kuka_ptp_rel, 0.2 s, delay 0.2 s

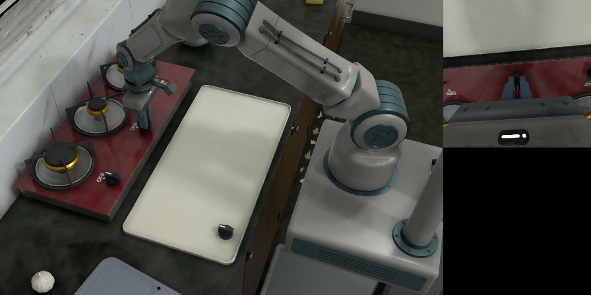R joints -18 50 -29 94 32 44 -27, 611 -24 94, 0 -1 -100, -2 100 -1, 11. Torso joints 596. Camera 100 828 1067, 22 -64 -74, -94 -34 1

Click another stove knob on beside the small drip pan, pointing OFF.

PTP_REL {A1 0.25, A2 0.55, A3 0.31, A4 -0.15, A5 0.19, A6 -0.39, A7 -0.13}
GRIP(0.0)
